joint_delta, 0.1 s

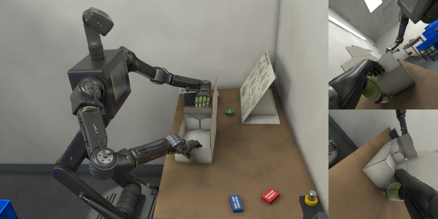R joints 45 54 -67 105 85 -41 -62, 447 -146 20, 35 7 -93, -3 100 7, 6, tips 14 50 123, 21 70 124, 4 70 125, -13 70 121, -27 70 109. L joints 29 44 -35 72 138 -79 -97, 438 179 80, -1 -74 -67, 0 67 -74, 64, tips 15 -7 124, 21 -86 125, 4 -86 125, -12 -87 122, -28 -89 109. Torso joints 387. Base. Camera 627 -1203 884, -23 85 -48, 97 20 -11

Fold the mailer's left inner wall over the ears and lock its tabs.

R495498497495496507494494t500511496i500498500m500499500r500498499l500500500 L497485489512512523494501t500500500i500500500m500499500r500500500l500500500 T499 B500500500
